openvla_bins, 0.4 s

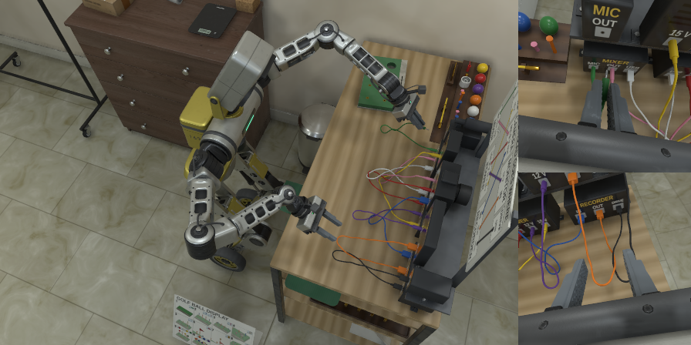R 240 185 1388, 79 55 26, -39 79 -47, 45. L 590 -176 1601, 67 65 37, -50 76 -42, 9. Base. Camera 2292, -7 -53 -84

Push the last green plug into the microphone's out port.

128 128 128 128 128 128 105 155 135 124 122 124 107 0 128 128 128
